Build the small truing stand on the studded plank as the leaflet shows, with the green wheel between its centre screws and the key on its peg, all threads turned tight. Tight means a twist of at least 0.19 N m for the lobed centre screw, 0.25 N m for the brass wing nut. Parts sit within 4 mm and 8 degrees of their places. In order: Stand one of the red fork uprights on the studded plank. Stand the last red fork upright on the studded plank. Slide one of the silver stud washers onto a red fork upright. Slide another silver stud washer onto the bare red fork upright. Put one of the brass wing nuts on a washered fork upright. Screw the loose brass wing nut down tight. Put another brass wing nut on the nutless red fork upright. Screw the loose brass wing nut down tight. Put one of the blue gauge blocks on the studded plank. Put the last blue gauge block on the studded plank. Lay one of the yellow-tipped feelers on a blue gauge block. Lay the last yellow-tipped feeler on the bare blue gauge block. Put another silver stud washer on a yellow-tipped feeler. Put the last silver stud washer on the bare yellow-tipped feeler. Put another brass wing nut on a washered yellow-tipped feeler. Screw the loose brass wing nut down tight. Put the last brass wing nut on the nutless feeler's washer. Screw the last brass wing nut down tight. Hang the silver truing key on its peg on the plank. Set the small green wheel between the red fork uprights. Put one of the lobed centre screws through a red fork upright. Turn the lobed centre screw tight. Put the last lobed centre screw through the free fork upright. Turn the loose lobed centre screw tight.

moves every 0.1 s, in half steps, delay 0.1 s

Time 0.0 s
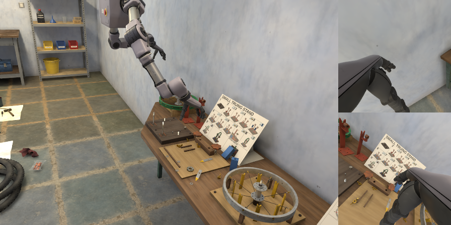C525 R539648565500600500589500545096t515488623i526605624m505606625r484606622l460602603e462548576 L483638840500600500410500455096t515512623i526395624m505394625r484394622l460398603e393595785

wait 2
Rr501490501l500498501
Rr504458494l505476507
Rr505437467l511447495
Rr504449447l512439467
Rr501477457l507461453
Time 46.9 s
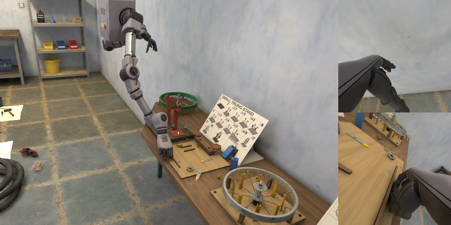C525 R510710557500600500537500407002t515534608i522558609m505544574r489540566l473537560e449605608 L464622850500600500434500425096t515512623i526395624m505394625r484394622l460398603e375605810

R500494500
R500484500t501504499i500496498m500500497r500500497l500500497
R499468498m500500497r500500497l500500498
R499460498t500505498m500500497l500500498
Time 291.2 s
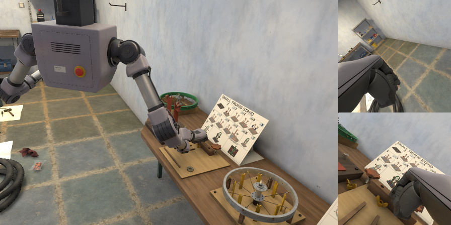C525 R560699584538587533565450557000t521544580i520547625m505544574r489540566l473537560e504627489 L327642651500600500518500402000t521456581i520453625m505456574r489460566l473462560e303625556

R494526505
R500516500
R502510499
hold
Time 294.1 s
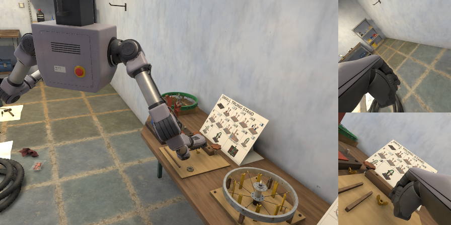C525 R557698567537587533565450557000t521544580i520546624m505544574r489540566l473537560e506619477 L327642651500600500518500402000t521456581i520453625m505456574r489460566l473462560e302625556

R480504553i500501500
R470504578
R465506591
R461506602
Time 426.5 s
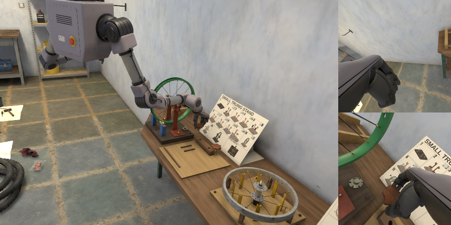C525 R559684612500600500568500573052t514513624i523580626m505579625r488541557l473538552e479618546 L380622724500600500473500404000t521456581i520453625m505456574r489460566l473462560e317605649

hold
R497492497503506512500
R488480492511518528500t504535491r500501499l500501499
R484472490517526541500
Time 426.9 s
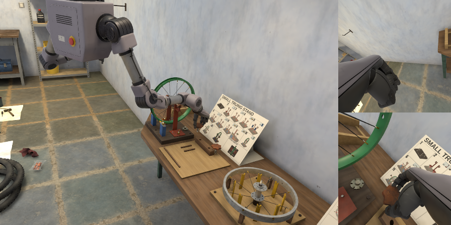C525 R557683611492600504572503570052t514513624i523580626m505579625r488542556l472540552e481617545 L380622724500600500473500404000t521456581i520453625m505456574r489460566l473462560e317605649

R479470488519530546500
R478470486522532547500
R477470484522532549500
R477472484523532546500
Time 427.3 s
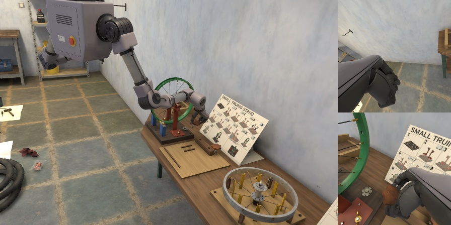C525 R551677609463590522582519555052t514513624i523580626m505579625r488543555l472540551e485614536 L380622724500600500473500404000t521456581i520453625m505456574r489460566l473462560e317605649

R476472487523532546500
R475472485525532546500
R475474485527530545500
R475474485527530545500
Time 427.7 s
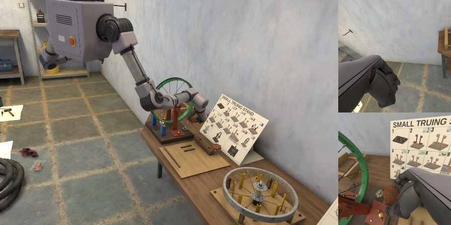C525 R546671608447573544584535542052t514513624i523580626m505579625r488543555l472540551e487611528 L380622724500600500473500404000t521456581i520453625m505456574r489460566l473462560e317605649

R474474486527530545500
R474474486529532544500
R473476484530532541500
R471478485530532541500
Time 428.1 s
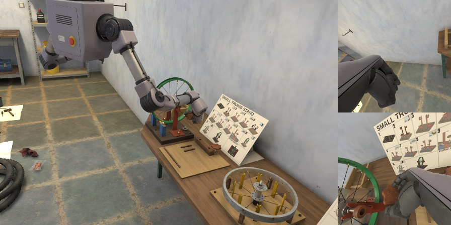C525 R540664606442541570577554533052t514513624i523580626m505579625r488543555l472540551e488605513 L380622724500600500473500404000t521456581i520453625m505456574r489460566l473462560e317605649

R469476486532530540500
R470476487533530542500
R470476487534530540500
R476482491525524530500
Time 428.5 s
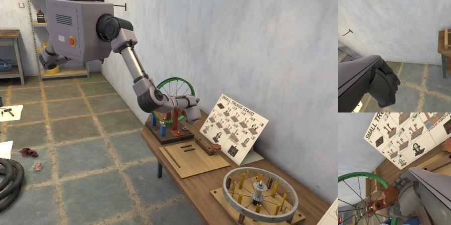C525 R534658604453506588566568531052t514513624i523580626m505579625r488543555l472540551e487601503 L380622724500600500473500404000t521456581i520453625m505456574r489460566l473462560e317605649

R489490494512512517500
R497496499504504505500
hold
hold
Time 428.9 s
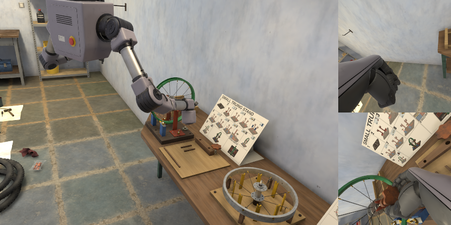C525 R533657603458499591564571531052t514513624i523580626m505579625r488543555l472540551e486599501 L380622724500600500473500404000t521456581i520453625m505456574r489460566l473462560e317605649

hold
hold
R498498505497498499500
R495498509
R494498511497498499500
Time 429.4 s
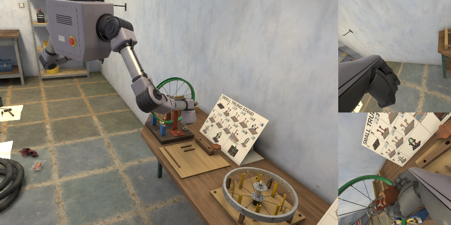C525 R532657603457499590563571531052t514513624i523580626m505579625r488543555l472540551e486600501 L380622724500600500473500404000t521456581i520453625m505456574r489460566l473462560e317605649

R497500508
R498500505
R496498506
R496498506
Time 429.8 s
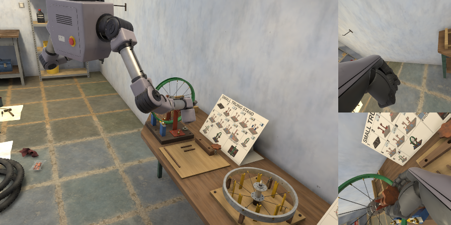C525 R532657605456500590563571530052t514513624i523580626m505579625r488543555l472540551e485601502 L380622724500600500473500404000t521456581i520453625m505456574r489460566l473462560e317605649

R497500508
hold
hold
hold
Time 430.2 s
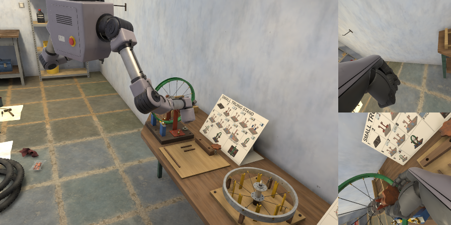C525 R531657607456500590563571530051t514513624i523580626m505579625r488543555l472540551e484602503 L380622724500600500473500404000t521456581i520453625m505456574r489460566l473462560e317605649

R496498506
R491498515
R489498520
R491500519497500503500
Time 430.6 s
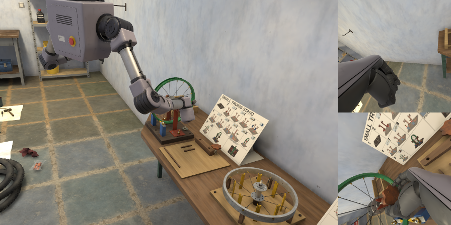C525 R530657608456500590564571530051t514513624i523580626m505579625r488543555l472540551e483603503 L380622724500600500473500404000t521456581i520453625m505456574r489460566l473462560e317605649

R495500513487500526500
R498498505477500550500t505535491
R501496502469500562500
R502498499469500562500
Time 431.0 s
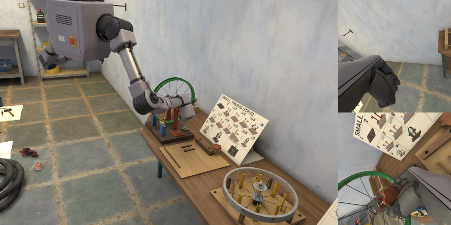C525 R529657611456500590550583524052t514513624i523580626m505579625r488543555l472540551e483605506 L380622724500600500473500404000t521456581i520453625m505456574r489460566l473462560e317605649

R502498499479500540500
R502498499492498517500
R502498499
hold
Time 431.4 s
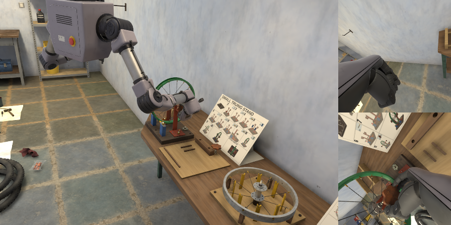C525 R529657610456501590524597510052t515513624i523580626m505579626r488543555l472540551e487604509 L380622724500600500473500404000t521456581i520453625m505456574r489460566l473462560e317605649

R502498499500500500500t503527495i499485498m500485496
Rt501509499i500495499m500495499
Rt500499500i500501500m500501500
hold
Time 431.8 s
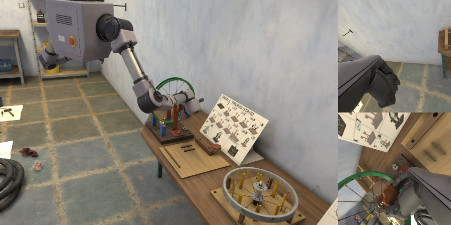C525 R529657610456501590524597510052t515513625i524580626m505580626r488543555l472540551e487604509 L380622724500600500473500404000t521456581i520453625m505456574r489460566l473462560e317605649

Rt500499500
Ri500501500m500500499
R503500497t500497500i500502500m500502500
R512500479t500495500i500504500m500504500r500499503l500499502
R521500460t500498500r500499505l501498505
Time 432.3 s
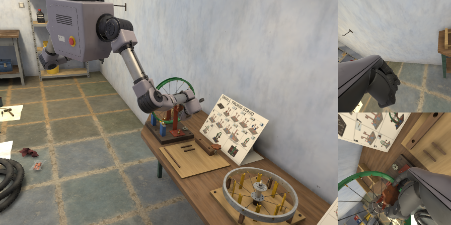C525 R529656610456501590524597510058t515510624i524583626m505582625r488543555l472540551e487604509 L380622724500600500473500404000t521456581i520453625m505456574r489460566l473462560e317605649

R519500465t500501500i500501500m500501500r500499506l501498506
Ri500498500m500499500r500499506l500499505
Rm500498500r500499505l500500504
R498500501t500501500i500498500r500499504
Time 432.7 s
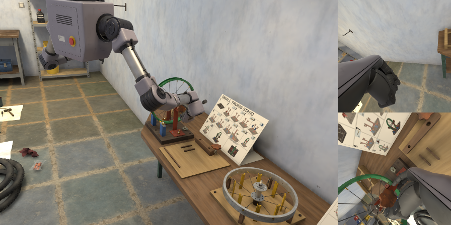C525 R532656605456501590524597510061t515509625i524585626m505585626r488541562l473538557e490600506 L380622724500600500473500404000t521456581i520453625m505456574r489460566l473462560e317605649

Rt500501500
hold
hold
R497502499
hold
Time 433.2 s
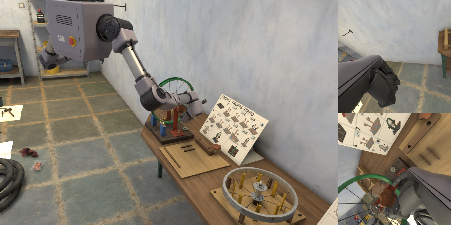C525 R532656605456501590524597510059t515510625i524584626m505583626r489540566l473538559e490600506 L380622724500600500473500404000t521456581i520453625m505456574r489460566l473462560e317605649

hold
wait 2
Rt516507501i501510499m500504501r500499501
Rt543530493i503528494m500516501r500499516l500499506
Rt554554477i505549481m500541497r499525548l499507529
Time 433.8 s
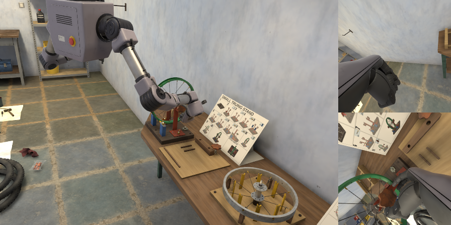C525 R532657605456501590524597510059t518511625i524585626m505584626r489540566l473538559e490600506 L380622724500600500473500404000t521456581i520453625m505456574r489460566l473462560e317605649

Rt537570460i505546475m500555484r494577547l492543544
Rt500567456i503527482m500545481r492598517l484579523
Rt485543471i501509491r493575488l485571500
Ri501505495m500510491r497533483
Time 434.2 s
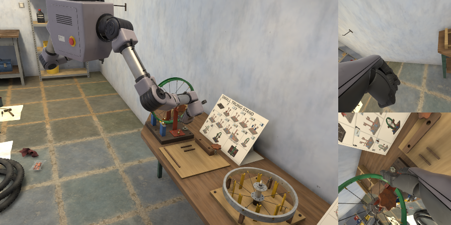C525 R532657605456501590524597510034t569592581i530639602m505643612r482622614l462596603e490600506 L380622724500600500473500404000t521456581i520453625m505456574r489460566l473462560e317605649

Rt493502501i499493507m500499501r499509493
Rt496487509i496464524m500462517r502481512l500498502
Rt489472513i493430528m500413505r507429513l507466514
Rt478460508i492421515m500406469r508405479l515430497
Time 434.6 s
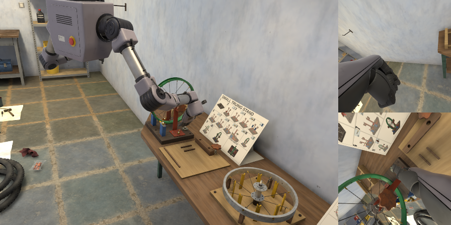C525 R532657605456501590524597510012t556595581i527619618m505625621r482628611l458614593e490600506 L380622724500600500473500404000t521456581i520453625m505456574r489460566l473462560e317605649

Rt468458498m500438450r506427453l514429467
Rt475468493r502470453l508458459
Rt485482495i499491498
Rt494496494i500497499m500500496r500500492l500499493
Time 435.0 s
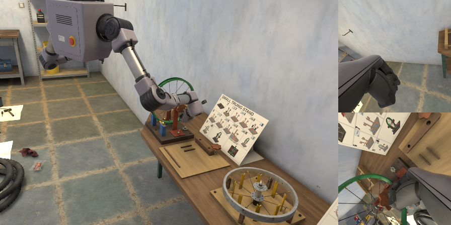C525 R532657605456501590524597510000t526548583i521552626m505544577r489540571l473538566e490600506 L380622724500600500473500404000t521456581i520453625m505456574r489460566l473462560e317605649

R498502501t497497498i500496499l500500495
R492518502491502495500m500500499
R484534503481504491500
R478544506477506488500
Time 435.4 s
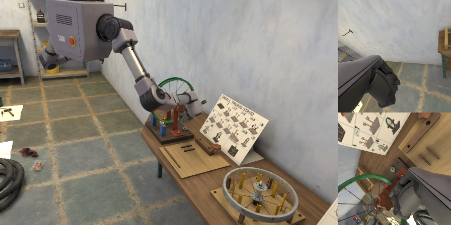C525 R531659605457506590526596506000t521544580i520548625m505544574r489540567l473538560e487602506 L380622724500600500473500404000t521456581i520453625m505456574r489460566l473462560e317605649

R479542507477506488500
R481526515485506491500
R482508524
R487490519
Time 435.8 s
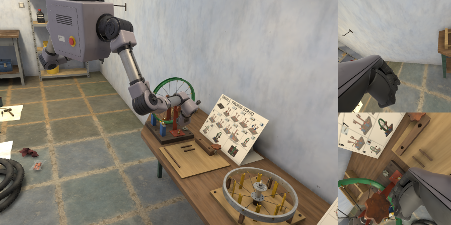C525 R527666607461520590532594493000t521544580i520547625m505543574r489540566l473538559e479609510 L380622724500600500473500404000t521456581i520453625m505456574r489460566l473462560e317605649

R492478506
R486474493
R480472489
R481466491
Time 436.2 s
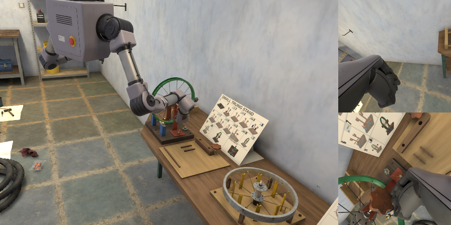C525 R524663608461520590532594492000t521544580i521552626m505543574r489540566l473538559e478608508 L380622724500600500473500404000t521456581i520453625m505456574r489460566l473462560e317605649

R489456496
R504450505
R523448512i499493498
R543454522i499493498
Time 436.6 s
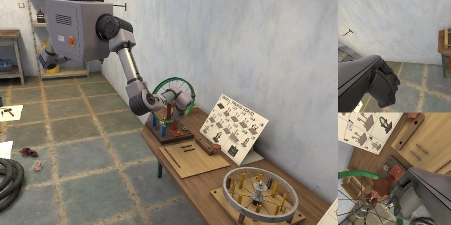C525 R520656606461521590531595492000t521544580i520546624m505543574r489540566l473538559e481602501 L379622724500600500473500404000t521456581i520453625m505456574r489460566l473462560e317605649

R554468526
R548492524
R542512520i501507503
R539528517i501509504
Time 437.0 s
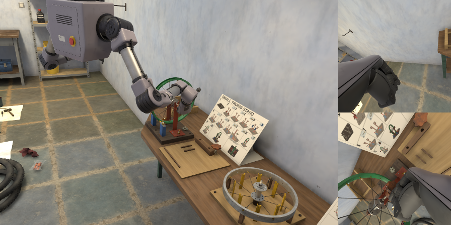C525 R529650611461520590532594493000t521542581i520538621m505543574r489540566l473538559e487603507 L380622724500600500473500404000t521456581i520453625m505456574r489460566l473462560e317605649

R527542512i501510504
R509552505i501510504
R491554495i501509503
R474550487i500505502
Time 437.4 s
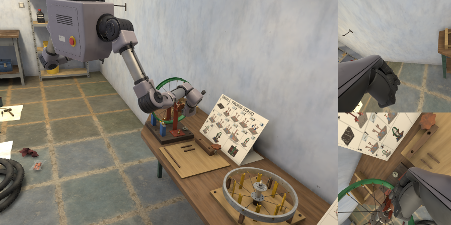C525 R535655614461520590532594493000t521543581i520544623m505543574r489540566l473538559e486607514 L381622724500600500473500404000t521456581i520453625m505456574r489460566l473462560e317605649

R461540483i500502501
R453524480
R452508478i500498499
R455492479i500494498
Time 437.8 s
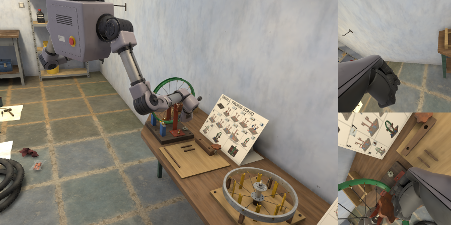C525 R528663610461520590532594493000t521544580i521555627m505543574r489540566l473538559e479609511 L380622724500600500473500404000t521456581i520453625m505456574r489460566l473462560e317605649

R463476482
R477462488i500495499
R492452497i499494498
R512448508i499493498
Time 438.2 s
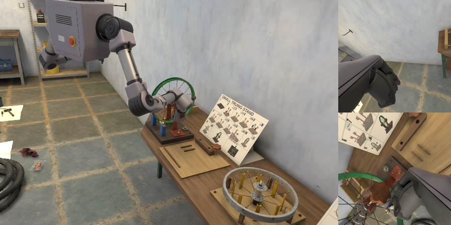C525 R521660607461521590532595492000t521544580i521552626m505543574r489540566l473538559e478606504 L380622724500600500473500404000t521456581i520453625m505456574r489460566l473462560e317605649

R529450515i499493498
R546462523i500498499
R551480525i500504502
R548500522i501506503
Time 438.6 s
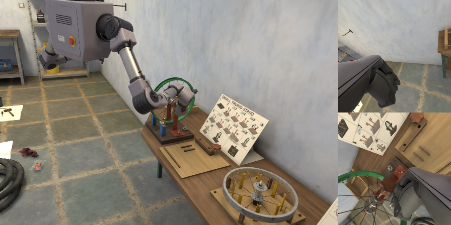C525 R524651609461520590532594493000t521543581i520539621m505543574r489540566l473538559e483602502 L380622724500600500473500404000t521456581i520453625m505456574r489460566l473462560e317605649

R545516521i501508503
R534532517i501510504
R520544511i501509504
R503552503t500501500i501510505
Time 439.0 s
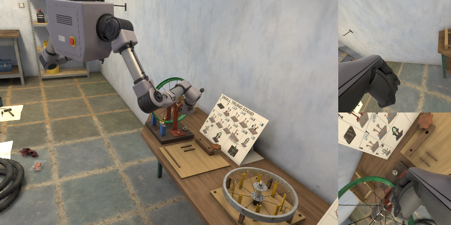C525 R534653614461520590533594493000t521543580i520539620m505543574r489540566l473538559e486606513 L381622724500600500473500404000t521456581i520453625m505456574r489460566l473462560e317605649

R487554495i501510504
R469550486
R456540481i500504501
R453520480i500501500
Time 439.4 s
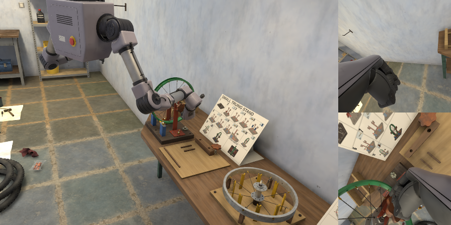C525 R532662612461520590532594493000t521544580i521554626m505543574r489540566l473538559e482609514 L380622724500600500473500404000t521456581i520453625m505456574r489460566l473462560e317605649

R455502479i500499500
R460486479
R468472482i499494499
R481460491i500495499
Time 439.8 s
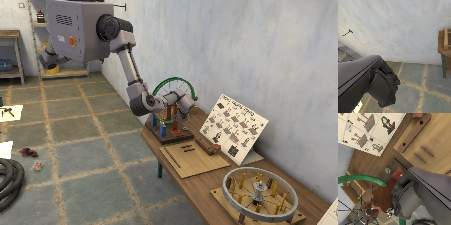C525 R524662609461520590532594493000t521544580i521557627m505543574r489540566l473538559e478608508 L380622724500600500473500404000t521456581i520453625m505456574r489460566l473462560e317605649

R496454500i499492498
R518450510i499492498
R537452518i499491497
R557460529i499493497
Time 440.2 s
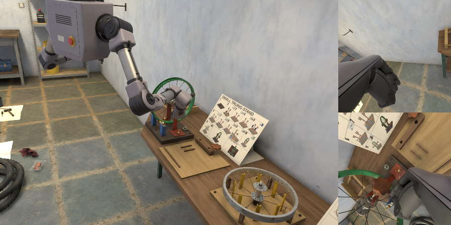C525 R519655607461521590530595491000t521544580i520548625m505543574r489540566l473538559e482603502 L379622723500600500473500404000t521456581i520453625m505456574r489460566l473462560e316605649

R562476531i500501501
R548506522i500506503
R538522520i501507504
R532536516
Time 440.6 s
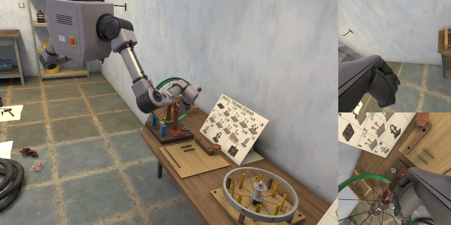C525 R531650612461520590532594493000t521544580i520536620m505543574r489540566l473538559e486605510 L380622724500600500473500404000t521456581i520453625m505456574r489460566l473462560e317605649

R518546510i501510504
R498554501i501508503
R482554490i501510504
R463550482i501512505
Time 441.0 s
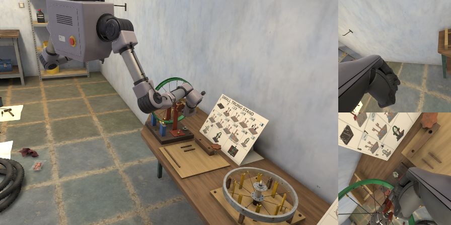C525 R535657615461519590533594494000t521544580i520540621m505543574r489540566l473538559e485608515 L381622724500600500473500404000t521456581i520453625m505456574r489460566l473462560e317605649

R448544473
R458532480
R486518489i500496498
R507510490i500496499
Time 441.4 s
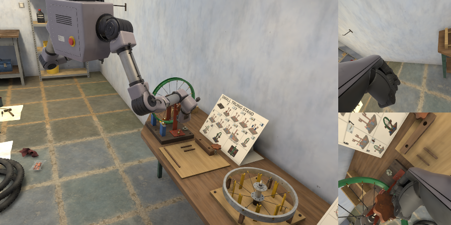C525 R527665611461520590532594493000t521544580i521552626m505543574r489540566l473538559e479610513 L380622724500600500473500404000t521456581i520453625m505456574r489460566l473462560e317605649

R516504482i500498500
R522486470i500499500
R519474465i500497499
R511480475
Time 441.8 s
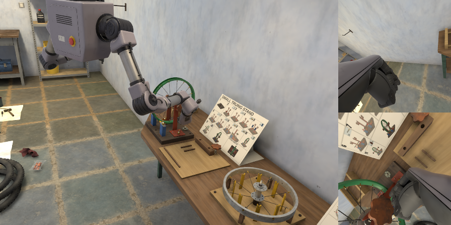C525 R530664607461520590532594493000t521544580i520548625m505543574r489540566l473538559e483606508 L380622724500600500473500404000t521456581i520453625m505456574r489460566l473462560e317605649

hold
hold
R500500500
Ri500501500
